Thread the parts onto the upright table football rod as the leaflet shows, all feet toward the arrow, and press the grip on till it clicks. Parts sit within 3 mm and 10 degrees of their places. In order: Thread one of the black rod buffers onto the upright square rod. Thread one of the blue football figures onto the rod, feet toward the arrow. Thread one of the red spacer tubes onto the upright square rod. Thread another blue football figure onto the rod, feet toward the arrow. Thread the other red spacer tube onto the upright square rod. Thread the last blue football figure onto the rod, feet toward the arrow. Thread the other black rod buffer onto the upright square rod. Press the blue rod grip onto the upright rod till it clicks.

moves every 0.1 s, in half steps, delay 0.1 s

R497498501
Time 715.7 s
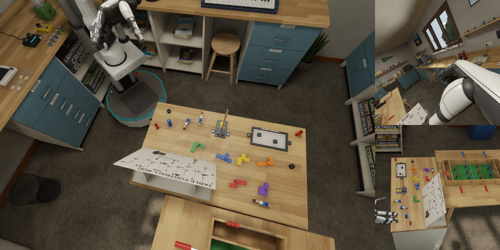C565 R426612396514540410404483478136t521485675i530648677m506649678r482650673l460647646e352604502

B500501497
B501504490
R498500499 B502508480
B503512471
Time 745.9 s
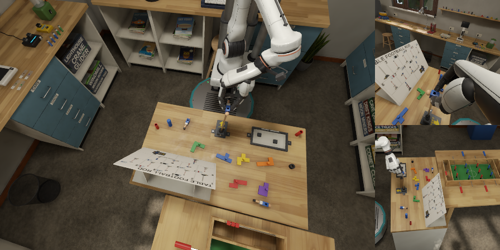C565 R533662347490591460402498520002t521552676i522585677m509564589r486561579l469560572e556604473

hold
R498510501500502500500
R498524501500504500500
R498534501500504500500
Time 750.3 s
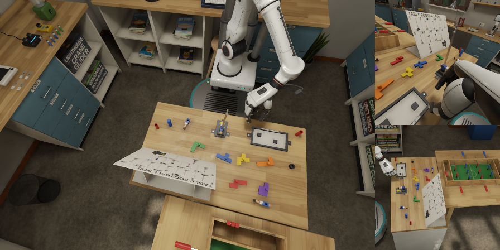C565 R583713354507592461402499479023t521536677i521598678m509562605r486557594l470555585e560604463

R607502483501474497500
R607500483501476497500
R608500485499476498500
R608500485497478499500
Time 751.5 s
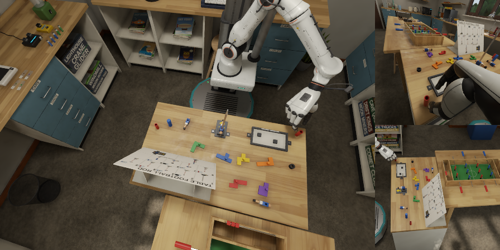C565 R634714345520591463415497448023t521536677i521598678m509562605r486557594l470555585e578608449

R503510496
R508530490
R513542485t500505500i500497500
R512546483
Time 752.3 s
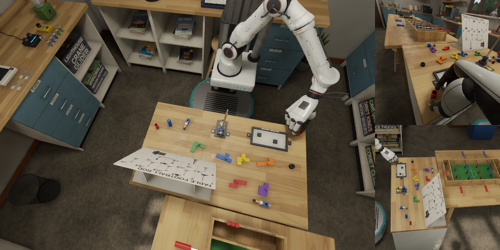C565 R638727341520591463415497448014t521542677i522594678m509562605r486557594l470555585e587613442

R499502498t500504500i500496500
Rt500504500i500496500
Rt500504500i500496500
Rt500504500i500496500
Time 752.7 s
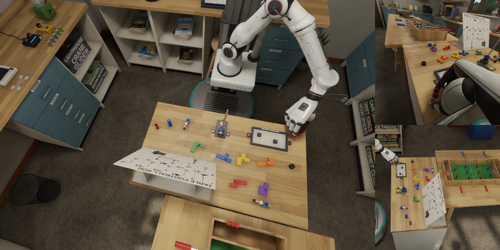C565 R638728340520591463415497448007t522547677i522589678m509562605r486557594l470555585e587613441

Rt500504500i500496500
Rt499504500i500496500
R490488502t500503499i500497499
R474470506502500499500t500508497i501492497m500500497r500501497l500501497
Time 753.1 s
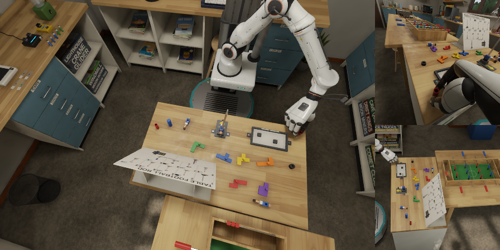C565 R638728340520591463415497448003t521550677i522587679m509562605r486557594l470555585e586613442

R451452509503500501500t501513495i502487495m500499495r500500496l501500496
R431438512t502514495i502487496m500500495r500500496l501501496
R419434516503502501500t502514495m500500495r500500496l501501496
R414430518m500500495r500500496l501501496
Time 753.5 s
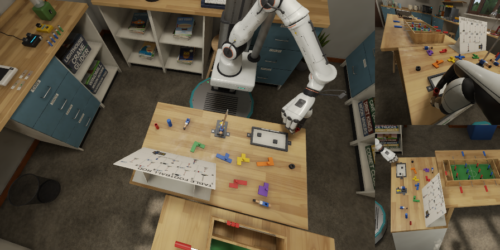C565 R626717342520591464415498448001t522551676i522585677m509562600r486557590l470556581e574607451

R416432519t501513496i502487496r500500496
R414432518498502501500m500500496r500501496l500501497
R413434516498504501500m500500496r499501496l500501497
R411434517
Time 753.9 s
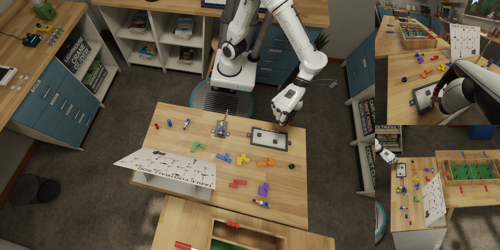C565 R605700347520591463414498449001t522551676i522585678m510562594r486558584l470558576e559604466

R410434515499504503500m500500496r499501497l500501497
R409434514498506501500
R408438512500508500500m500501497r500502498l500501498
R408436510
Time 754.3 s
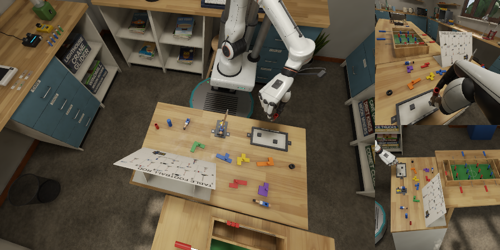C565 R588688349520591462413498451001t522551676i522585678m510562591r486558581l469559573e549605481

R407438508501506502500m499502499r500502498
R407438508498508501500
R409440507498510501500
R407438508501510502500
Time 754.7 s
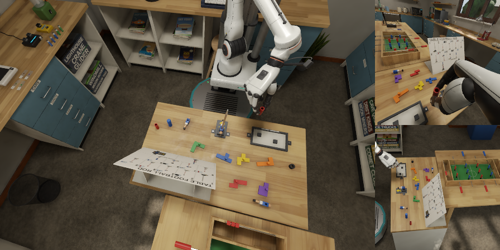C565 R566673352519590461411499455002t522551676i522585678m509564589r486560579l469559572e549608494

R404440507501508502500
R404440507501508502500
R404442507499508503500
R404444507500508504500
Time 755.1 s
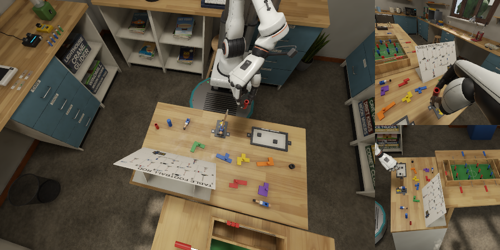C565 R545660353517590461409500459002t522551676i522585678m509564589r486560579l469559572e555610500

R409452505500508504500
R422464499
R447480496499504503500
R475492498
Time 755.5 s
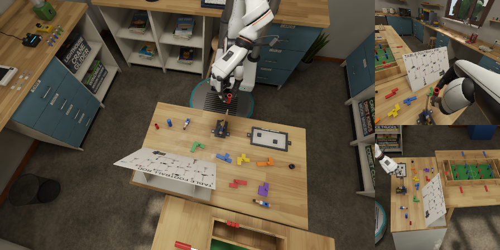C565 R528652354515591460407499462002t522551676i522585678m509564589r486560579l469559572e561609498

hold
hold
hold
hold
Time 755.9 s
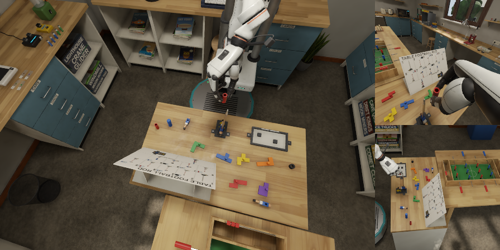C565 R528652354514591460407498463002t522551676i522585678m509564589r486560579l469559572e561609498

hold
hold
R499500498
hold
hold
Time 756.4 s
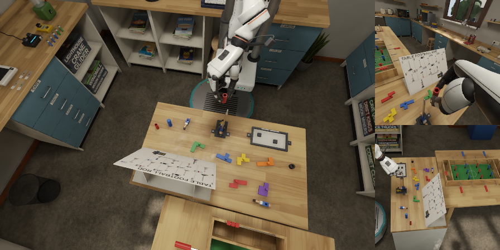C565 R528652353514591460407498463002t522551676i522585678m509564589r486560579l469559572e561609498

hold
R512504488
R524508476
R528512469
R524510471
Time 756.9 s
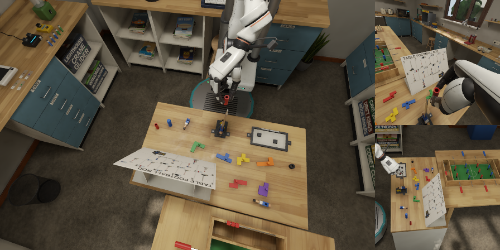C565 R531653350514591460407498463002t522551676i522585678m509564589r486560579l469559572e559608494

R509516482
R497520493
R488522497
R488520499
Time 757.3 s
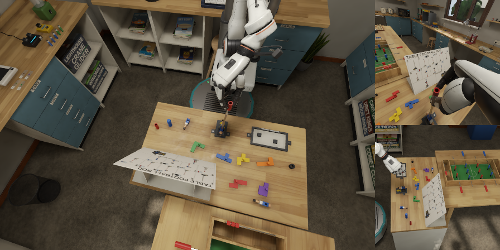C565 R532658346514591460407498463002t522551676i522585678m509564589r486560579l469559572e558607492

R496520500
R501520502
R501528502
R501536502
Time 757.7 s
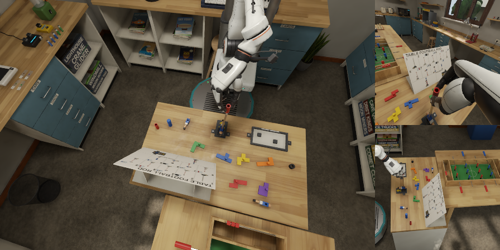C565 R532662346514591460407498463002t522551676i522585678m509564589r486560579l469559572e559607492

R501544502
R500546500
R498560501
R498576501
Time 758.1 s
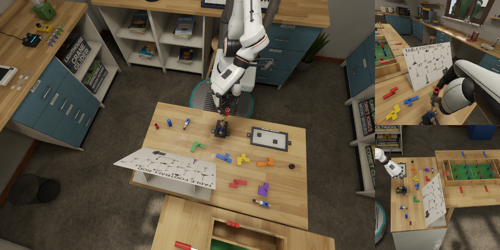C565 R532672346514591460407498463003t522551676i522585678m509564589r486560579l469559572e559607491

R498582501
R498584501
R498586501
R498584501
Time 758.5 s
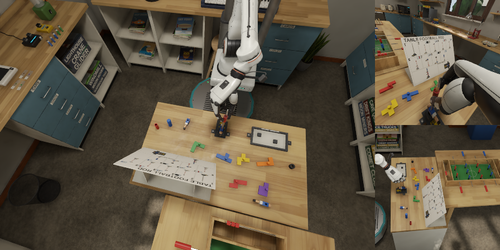C565 R532693346514591460407498463003t522551676i522585677m509564589r486560579l469559572e558606487

R498580501
R498572501
R498556501
R498536501t501510497i501490497
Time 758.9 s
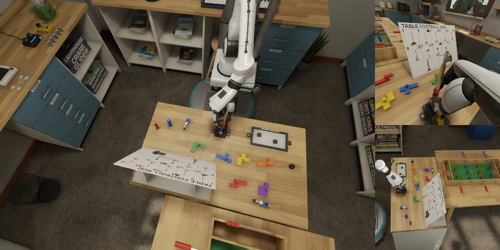C565 R532709346514591460407498463003t522550676i522585677m509564589r486560579l469559572e558605480

R498518501t500503499i500497499
R498510501t500499500i500501500
Rt500499500i500502500
Rt500499500i500502500
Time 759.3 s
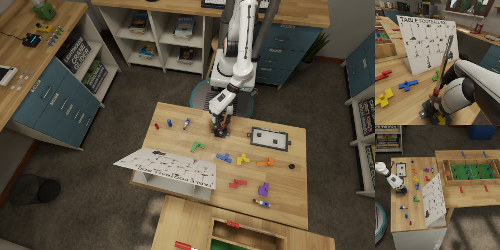C565 R532711346514590460407498463005t522549676i522586677m509564589r486560579l469559572e558604478

Rt500498500i499502500
Rt500493500i499506500m500499502r500499502l500499502
Rt500487500i499510500m500501505r500496504
Rt500490500i500508500m500500507r500498508l501497507
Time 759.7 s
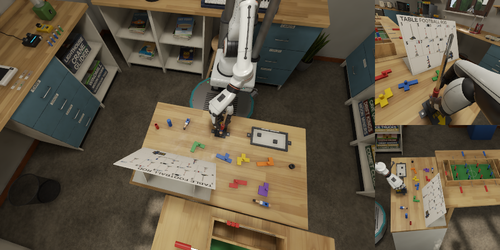C565 R532712346514591460407498463015t521542676i522592677m509564591r486559582l469558574e558604478

Rm500496508r500499506l501499505
Rm500498509r500500504l502497505
R492496511500498500500r500500503l501498504
R473492528501494502500m500502505r500500503l501498504
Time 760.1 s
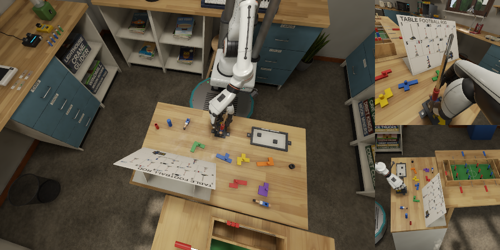C565 R532711346514591460407498463022t521536676i522597678m509561601r486557588l470555580e558604479

R452492535498490505500m500500503r500500503
R435500526495484509500m500500503r500500503l500501502
R427510514495478509500r500500503
R430514506495476509500l500501501
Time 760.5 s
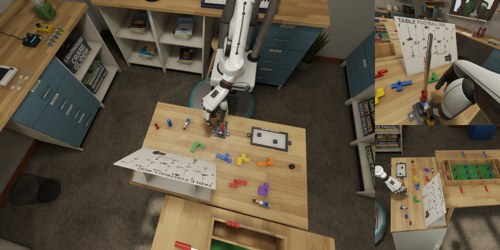C565 R521711352514590460412493453022t521536676i522597678m509562605r486557592l470555583e562605483

R436512501495478509500
R446512498494476507500l500500501
R452508500495474503500
R459506502497474499500
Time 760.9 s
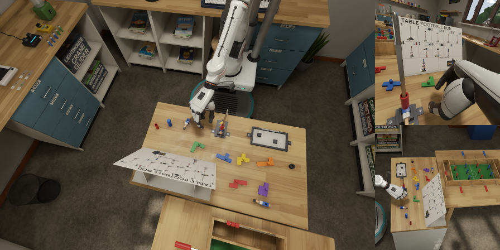C565 R508715352518590460423487437022t521536676i522597678m509562605r486557593l470555585e561604474

R465506501497474497500
R471506500497472495500
R477504502498468492500
R479502503499466489500
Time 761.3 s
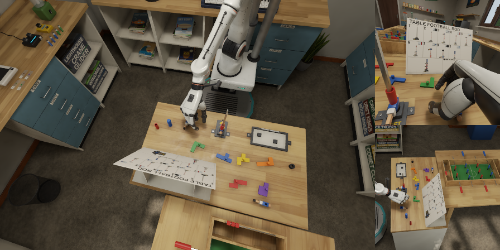C565 R501716352529588463439488422022t521536676i522597678m509562605r486557594l469555585e553604464

R481498502499466489500
R484494503500466491500
R484490503503464492500
R484488503503464492500
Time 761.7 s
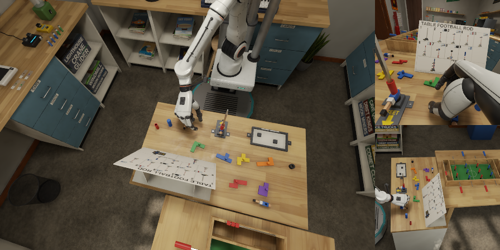C565 R498715353545586476464492407022t521536676i522597678m509562605r486557594l469555585e542606455

R485488500503464492500
R485488500502464495500
R486488502503464496500
R486488502504464498500
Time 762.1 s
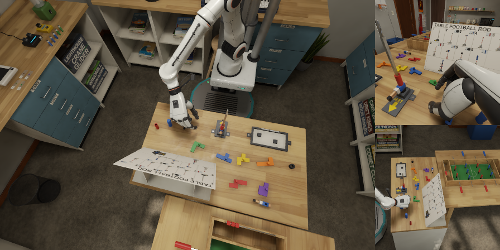C565 R495713355553585491491495401022t521536676i522597678m509562605r486557594l469555585e530610448

R487490500502464499500
R488490499502462499500
R488492499502462499500
R487494500501464502500
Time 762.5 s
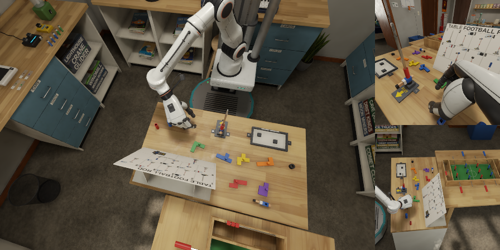C565 R492711355553585506516497401022t521536676i522597678m509562605r486557594l469555585e521616440

R488496499499464503500
R488496499499464503500
R488500499499464503500
R488502499499464503500
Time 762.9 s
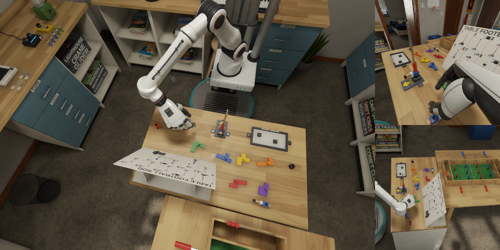C565 R489711356547586520543497410022t521536676i522597678m509562605r486557594l469555585e514623432

R488504499497462504500
R488504499497464504500
R488506499498464505500
R488510499496464506500
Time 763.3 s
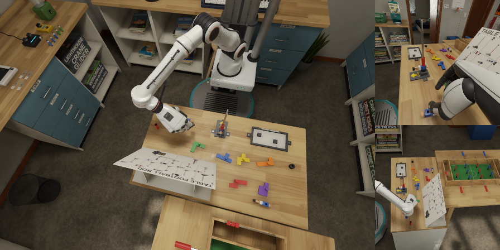C565 R485712356535588531569498428022t521536676i522597678m509562605r486557594l469555585e510631425

R490512498495464504500
R488514499497464504500
R490518498497466503500
R494520501496472502500
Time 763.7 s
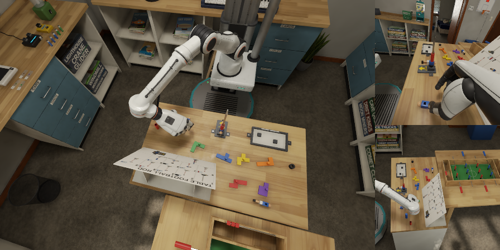C565 R482715356524590535584498446022t521536676i522597678m509562605r486557594l469555585e507639418

R497514504496480502500
R499506503
hold
R501498502500500500500
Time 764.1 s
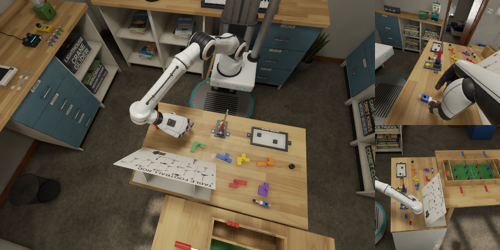C565 R481718356519591536590498457022t521536676i522597678m509562605r486557594l469555585e507641416

hold
R504506505
R511520515500498500500
R515532522500496500500t500504500i499497500
